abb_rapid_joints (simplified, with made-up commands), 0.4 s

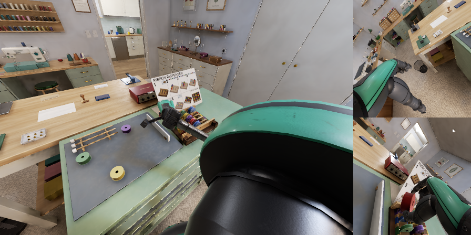R joints -9 40 4 130 -13 -72 48, 483 -406 171, 35 -38 -85, 78 -39 49, 33, tips 15 13 124, 15 77 126, 6 45 62, -10 43 56, -22 42 50. L joints -14 86 62 107 90 -98 14, 396 451 455, 0 0 -100, -100 0 0, 96, tips 15 12 123, 21 -106 124, 4 -106 125, -13 -107 122, -28 -104 102. Torso joints 343. Base. Head -48 37. Camera 102 -65 563, 50 -59 -63, -74 -67 4
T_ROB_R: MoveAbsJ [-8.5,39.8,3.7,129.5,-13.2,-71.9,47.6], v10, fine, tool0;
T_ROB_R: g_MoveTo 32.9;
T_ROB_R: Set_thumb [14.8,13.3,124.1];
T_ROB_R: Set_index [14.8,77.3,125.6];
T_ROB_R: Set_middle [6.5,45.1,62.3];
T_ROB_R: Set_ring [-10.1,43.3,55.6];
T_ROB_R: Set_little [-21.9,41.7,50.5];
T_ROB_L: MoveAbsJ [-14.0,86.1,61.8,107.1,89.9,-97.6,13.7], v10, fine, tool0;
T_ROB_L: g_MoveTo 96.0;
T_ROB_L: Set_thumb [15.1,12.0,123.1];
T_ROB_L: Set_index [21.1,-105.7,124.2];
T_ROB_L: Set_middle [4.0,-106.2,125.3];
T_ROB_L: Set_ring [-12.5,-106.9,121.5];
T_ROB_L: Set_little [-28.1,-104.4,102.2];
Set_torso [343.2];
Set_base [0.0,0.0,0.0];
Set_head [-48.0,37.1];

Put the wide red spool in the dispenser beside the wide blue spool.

T_ROB_R: MoveAbsJ [-5.3,32.2,19.3,118.3,-9.3,-74.4,60.1], v300, fine, tool0;
T_ROB_R: g_MoveTo 17.8;
T_ROB_R: Set_thumb [15.2,26.1,122.4];
T_ROB_R: Set_index [16.0,64.7,123.7];
T_ROB_R: Set_middle [6.5,45.1,62.2];
T_ROB_R: Set_ring [-10.2,43.6,55.4];
T_ROB_R: Set_little [-21.5,41.7,50.5];
T_ROB_L: MoveAbsJ [-13.9,86.2,61.8,107.0,89.9,-97.7,13.7], v10, fine, tool0;
Set_base [0.0,0.1,0.0];
